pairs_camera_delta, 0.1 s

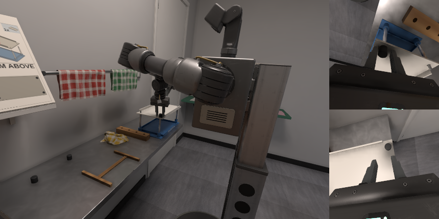R 10 -121 1337, -44 80 40, 40 -23 89, 34. L -28 32 1044, -1 86 50, -97 -13 21, 31. Base. Camera 487, 7 -96 -28

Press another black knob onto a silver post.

R: position x=+0 y=+0 z=+0 | L: position x=+0 y=+0 z=-1 rotation rx=+0.0 ry=+0.0 rz=+0.1 grip=+5 | base forward=+0 left=+0 turn_left=+0.0
